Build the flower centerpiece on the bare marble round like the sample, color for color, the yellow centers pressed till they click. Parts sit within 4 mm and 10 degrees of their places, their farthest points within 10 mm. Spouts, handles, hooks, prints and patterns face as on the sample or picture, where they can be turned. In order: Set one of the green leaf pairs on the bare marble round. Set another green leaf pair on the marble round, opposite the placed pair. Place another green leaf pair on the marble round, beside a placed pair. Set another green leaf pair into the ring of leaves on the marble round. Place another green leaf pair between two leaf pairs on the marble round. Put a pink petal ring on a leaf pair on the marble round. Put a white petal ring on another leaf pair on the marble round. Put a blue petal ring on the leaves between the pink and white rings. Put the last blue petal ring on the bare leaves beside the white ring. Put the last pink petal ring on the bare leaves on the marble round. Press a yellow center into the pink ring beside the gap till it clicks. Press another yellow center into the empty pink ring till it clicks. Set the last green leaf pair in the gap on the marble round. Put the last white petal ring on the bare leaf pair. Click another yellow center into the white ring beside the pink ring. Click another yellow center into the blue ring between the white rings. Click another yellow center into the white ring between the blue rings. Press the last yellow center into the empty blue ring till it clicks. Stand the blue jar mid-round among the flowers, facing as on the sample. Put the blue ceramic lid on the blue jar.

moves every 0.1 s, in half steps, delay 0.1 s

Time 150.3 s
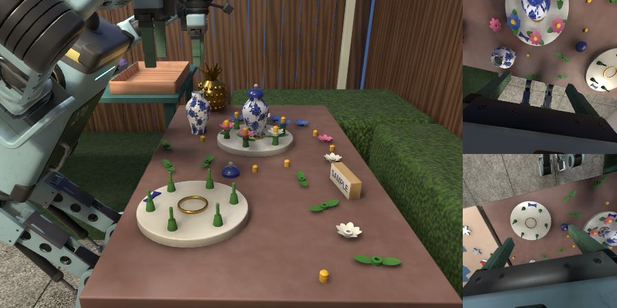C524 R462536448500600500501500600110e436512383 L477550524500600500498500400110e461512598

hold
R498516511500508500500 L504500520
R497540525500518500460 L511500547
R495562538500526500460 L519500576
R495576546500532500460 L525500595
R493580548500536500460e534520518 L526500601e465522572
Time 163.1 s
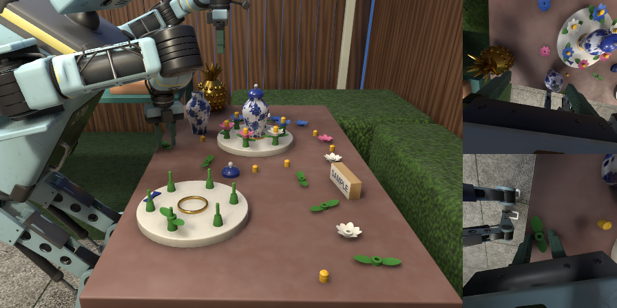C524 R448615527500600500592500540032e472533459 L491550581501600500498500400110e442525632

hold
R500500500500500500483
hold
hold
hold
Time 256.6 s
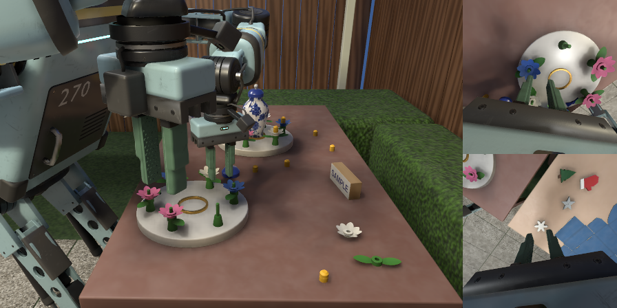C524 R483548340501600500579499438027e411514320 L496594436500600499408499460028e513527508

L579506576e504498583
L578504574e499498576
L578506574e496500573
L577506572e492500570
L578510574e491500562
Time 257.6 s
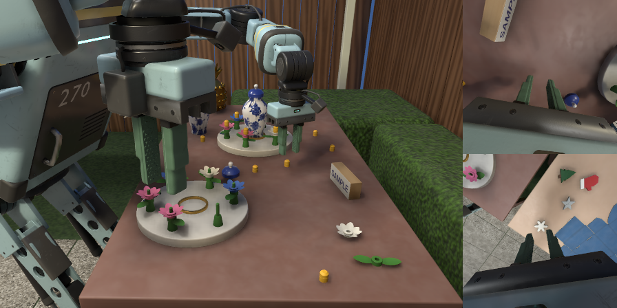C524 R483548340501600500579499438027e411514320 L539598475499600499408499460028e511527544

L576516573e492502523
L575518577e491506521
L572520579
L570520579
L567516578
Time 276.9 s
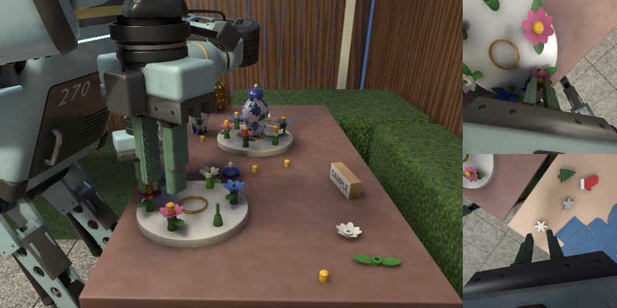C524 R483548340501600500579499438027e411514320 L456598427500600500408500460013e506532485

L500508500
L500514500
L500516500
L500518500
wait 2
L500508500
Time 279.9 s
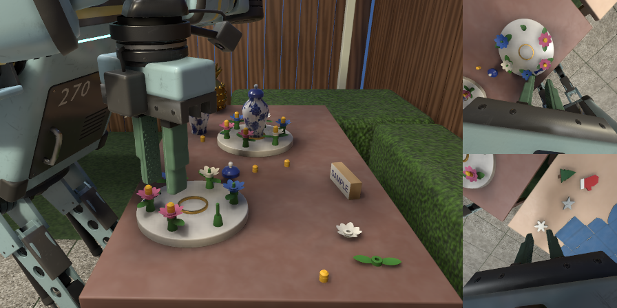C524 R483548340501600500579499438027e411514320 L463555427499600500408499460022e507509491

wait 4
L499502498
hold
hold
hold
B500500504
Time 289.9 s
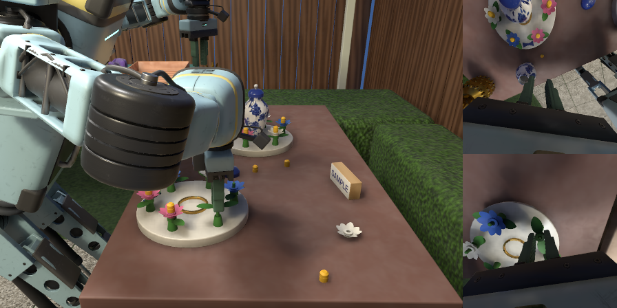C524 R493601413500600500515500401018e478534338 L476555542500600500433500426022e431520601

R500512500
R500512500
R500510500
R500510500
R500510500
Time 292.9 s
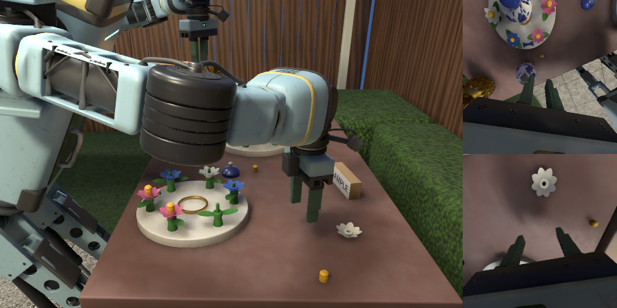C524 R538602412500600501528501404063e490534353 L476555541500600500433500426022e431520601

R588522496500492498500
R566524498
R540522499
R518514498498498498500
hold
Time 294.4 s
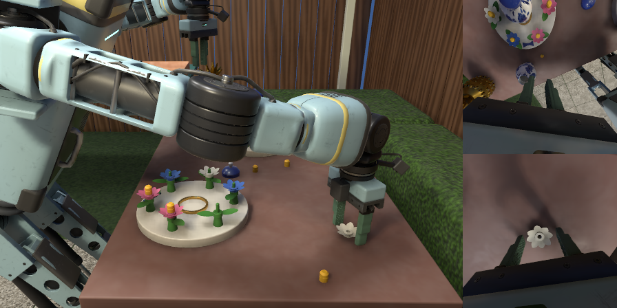C524 R559614411500600501534501406063e496541370 L476555542500600500433500426022e431520601

R500500500500500500500
hold
R500500502
R500500502500500500497
hold
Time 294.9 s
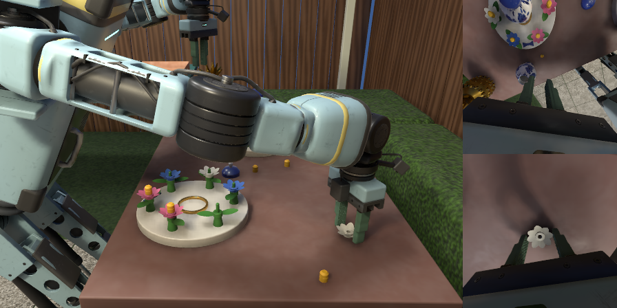C524 R559614412500600501534501406049e496541370 L476555542500600500433500426022e431520601

hold
R500486500
R496470500500502500500
R474460499500508500500
R446462501500516500500
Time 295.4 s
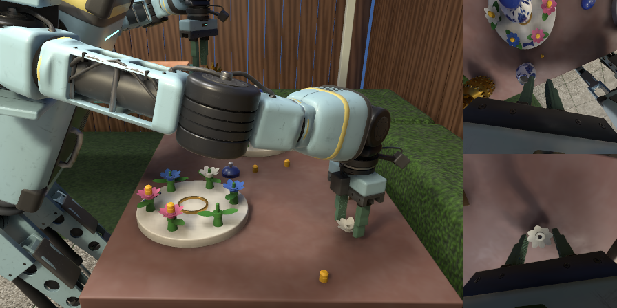C524 R558610412500600501533501406049e496539369 L476555542500600500433500426022e431520601

R422466502500524500500e476474437
R406472504500530500500
R398478503500532502500
R396478503500534502500
R398476503500534502500
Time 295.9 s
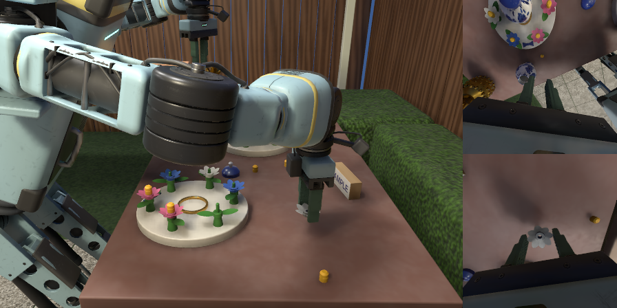C524 R535602412501600501509501400049e489534353 L476555542500600499433500426022e431520601

R398478503500534502500
R396478505500532502500e473490463
R398478505500532500500e475488467
R400478503500532502500
R406482504500530502500
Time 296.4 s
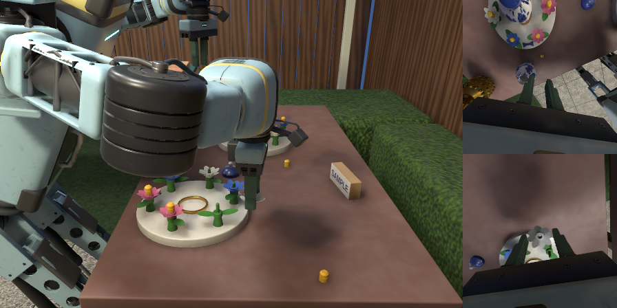C524 R507595413501600500479501402049e481531341 L476555542500600499433500426022e431520601

R426496504500522502500
R450508503500514502500
R474510501
R492504500500502500500
hold
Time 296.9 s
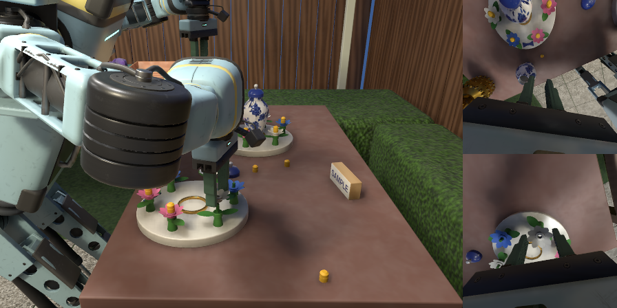C524 R493595413501600500465501406049e478532338 L476555542500600500433500426022e431520601

hold
hold
R502502500500500502500
R502506500
R500508500
R498510500
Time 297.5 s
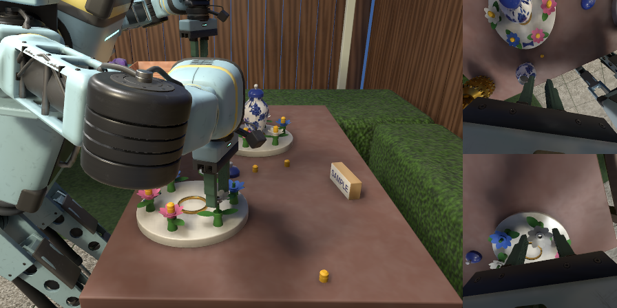C524 R493596413500600500464500407049e478533338 L476555542500600500433500426022e431520601

R500512500
R500512500
R500512500
R500512500
R500512500
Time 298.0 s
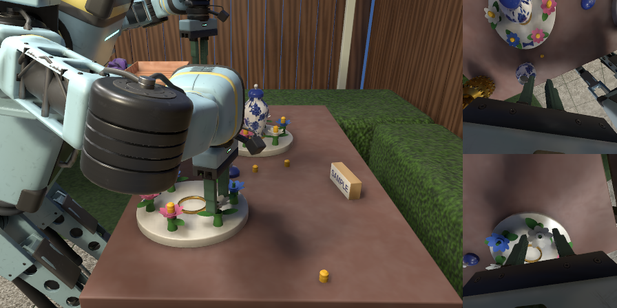C524 R493599413500600500464500407049e478534338 L476555542500600500433500426022e431520601

R500510500
R500510500
R500508500
hold
hold
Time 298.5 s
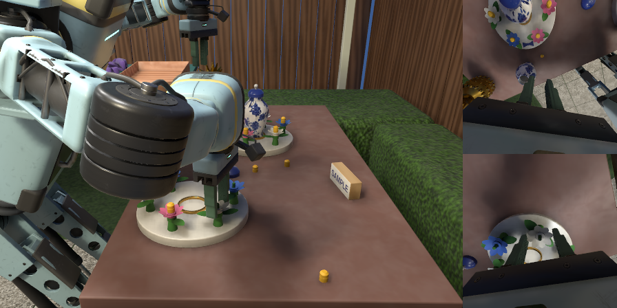C524 R493601413500600501464500407049e477535338 L476555542500600500433500426022e431520601

R500502500500500500509
hold
hold
hold
R500494500
R500476500e502482500
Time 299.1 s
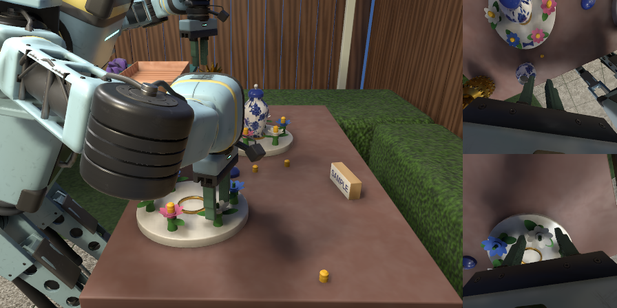C524 R493602413500600501464500407058e477536338 L476555542500600500433500426022e431520601

R508462496
R529458481
R551468463500500500470
R571482446
R584498436
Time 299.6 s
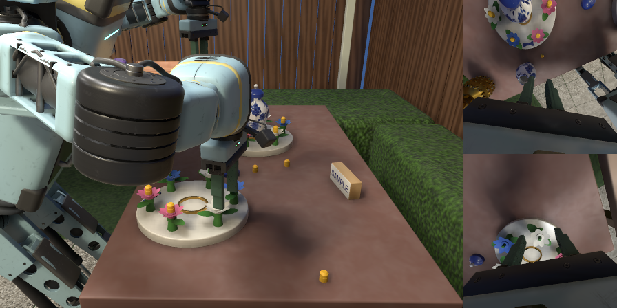C524 R499593409500600501464501407055e476530336 L476555542500600499433500426022e431520601

R590510432
R590520432
R586528434
R584534436e510504508
R582540440e516506514
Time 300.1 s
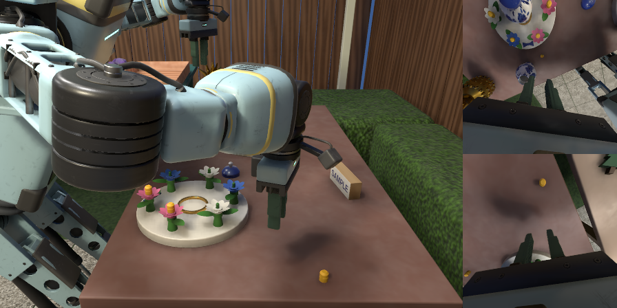C524 R522596392500600501464501407028e473531333 L476555542500600500433500426022e431520601

R573544446
R555546457
R533538475
R514520490
R504506498
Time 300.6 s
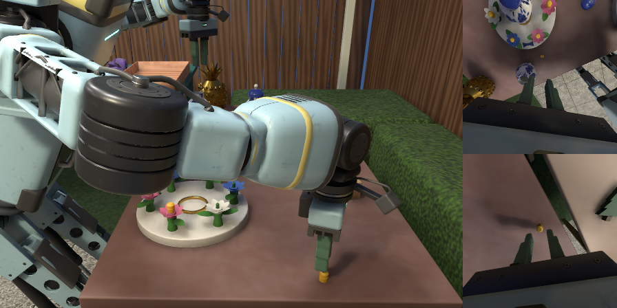C524 R539607380500600501464501407028e477534337 L476555541500600500433500426022e431520601

hold
hold
R500514500
R500526500
R500530500
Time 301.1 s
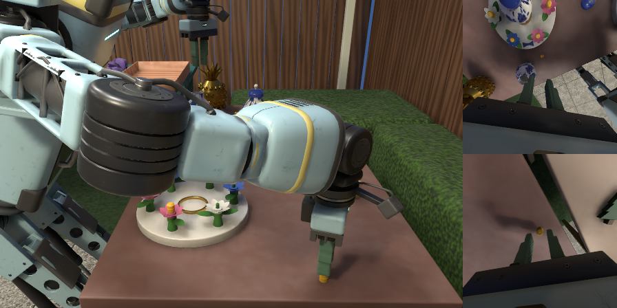C524 R540609379500600501464501407028e477535338 L476555542500600500433500426022e431520601

R500522500
R500512500
hold
hold
R500500502500500500478
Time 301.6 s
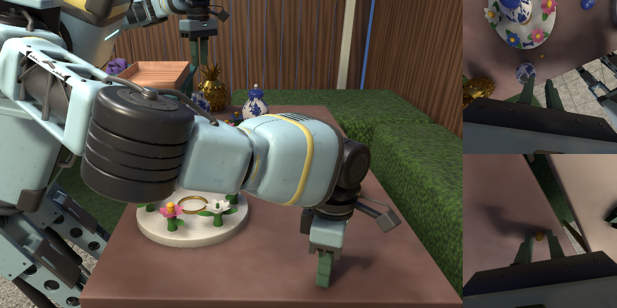C524 R540614379500600501464501407028e477537339 L476555542500600500433500426022e431520601

hold
hold
hold
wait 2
R500486500
R496470502
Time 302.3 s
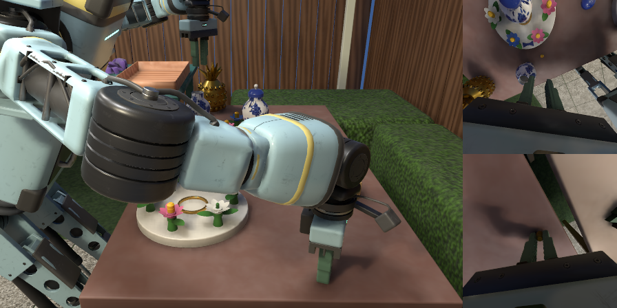C524 R540614380500600501464501407013e478537339 L476555542500600500433500426022e431520601

R478454515
R455450533
R437450546
R425456556
R420462560e490484490
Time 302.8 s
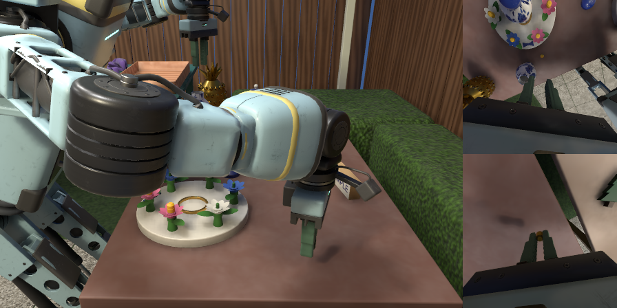C524 R531602386501600501464501407013e474532335 L476555542500600500433500426022e431520601

R416466562e494482492
R414472564
R414480566
R416484568
R418492564
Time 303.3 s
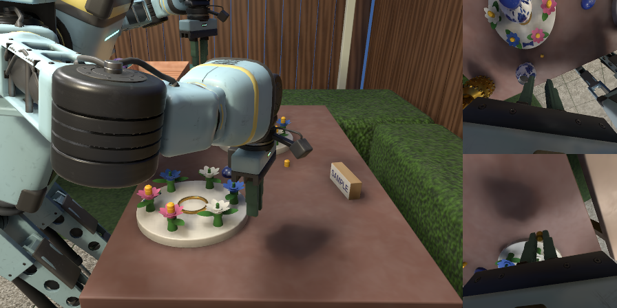C524 R508594402501600500464501407013e473530333 L476555542500600500433500426022e431520601

R433504550
R455514535
R478512517
hold
hold
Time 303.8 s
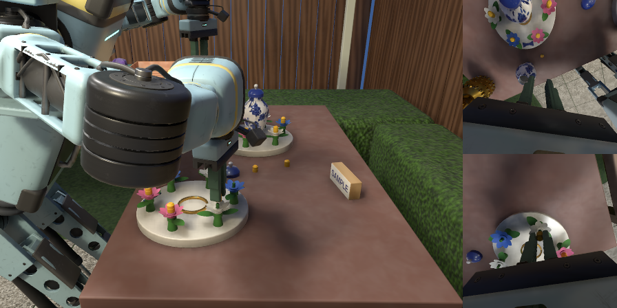C524 R493595413500600500464500407013e478532338 L476555542500600500433500426022e431520601

R500500500
hold
R500502500
R500506498
R500508498
R500510500
R500512500
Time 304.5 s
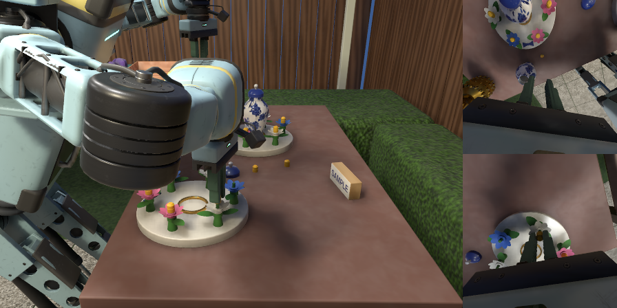C524 R493596413500600500464501407013e478533338 L476555542500600500433500426022e431520601

R500512500
hold
R500502500
hold
hold
R500506500
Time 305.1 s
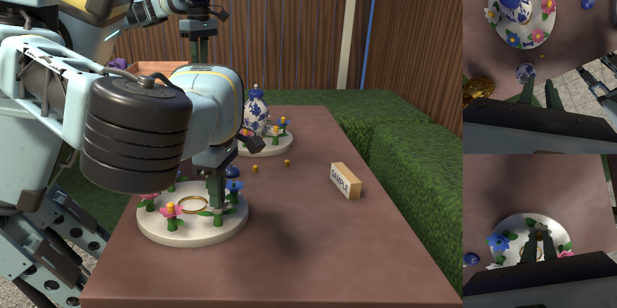C524 R493598413500600500464500407013e477534338 L476555542500600500433500426022e431520601

R500514500
R500514500
R500516500
Re502500502
hold
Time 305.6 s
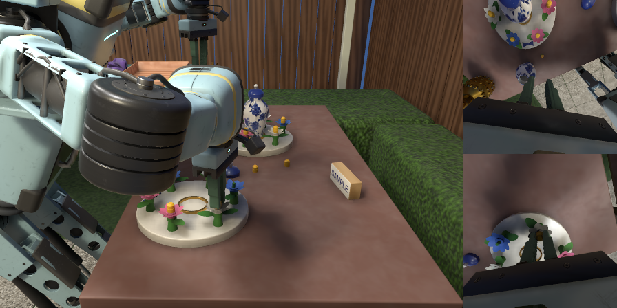C524 R493599413501600500464501407013e477534338 L476555542500600500433500426022e431520601

hold
hold
R500508500
R500500500
R500498500
hold
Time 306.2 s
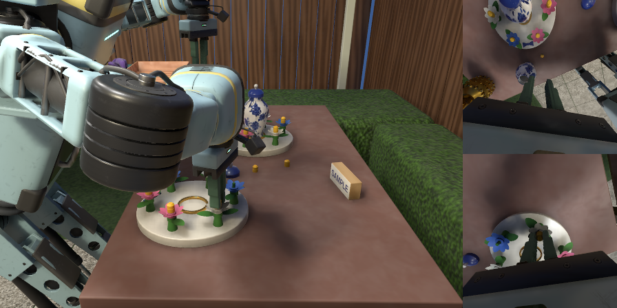C524 R493599413500600500464500407013e478533338 L476555542500600500433500426022e431520601

hold
R500498500500500500510
R500498500500500500509
hold
hold
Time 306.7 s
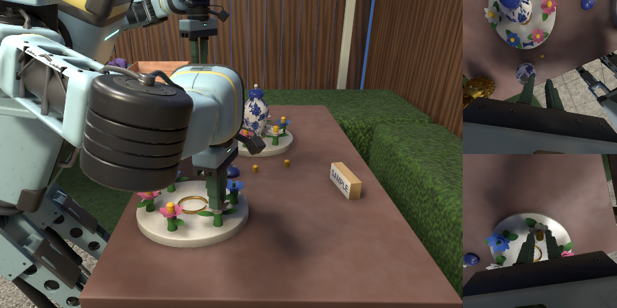C524 R493598413500600501464501407022e478533338 L476555542500600500433500426022e431520601

R500498500
R500482500
R502468504
R509466528
R517472556500500500506
R522488579e558498570
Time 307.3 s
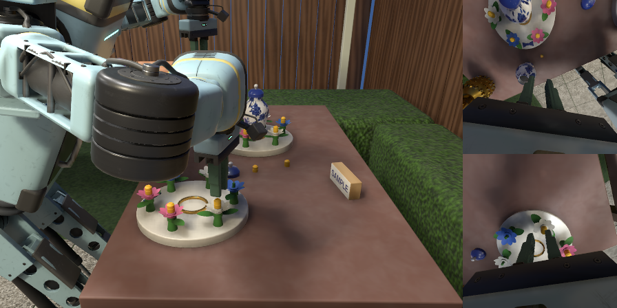C524 R494592417500600501464501407022e480531340 L476555541500600500433500426022e431520601

R528498591e562502586
R529504599e560504598
R529508599
R531512599
R532514597
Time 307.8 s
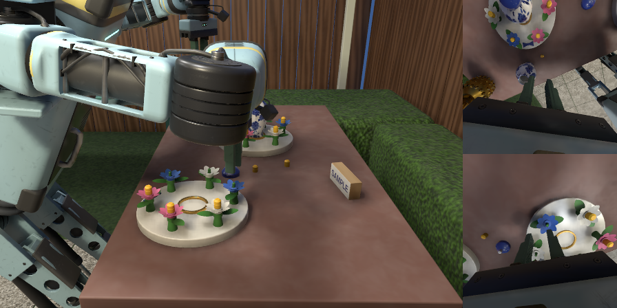C524 R502592442500600500464500407028e495532363 L476555542500600500433500426022e431520601

R532514595
R532516595
R534522595
R534526593
R532536585
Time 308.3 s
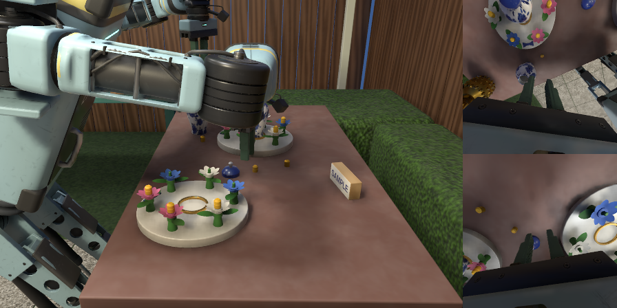C524 R511598471499600500464500407028e501537394 L476555542500600500433500426022e431520601

R528544577
R519546554
R511540530
R506524510
R504508502
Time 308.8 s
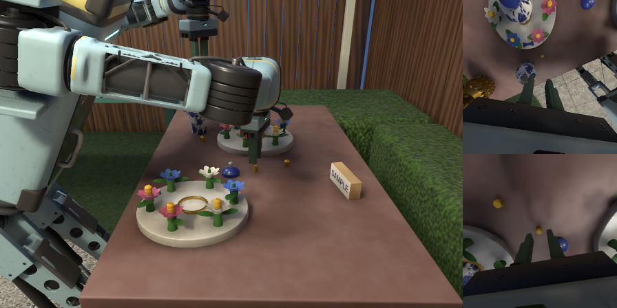C524 R515607483499600501464500407028e500542408 L476555542500600500433500426022e431520601

hold
hold
R500514500
R500526500
R500528500
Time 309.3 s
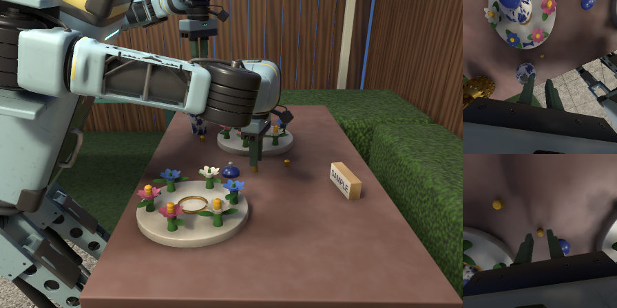C524 R516610484499600501464501407028e499543408 L476555542500600500433500426022e431520601

R500522500
R500512500
hold
hold
R500500498500500500479
hold
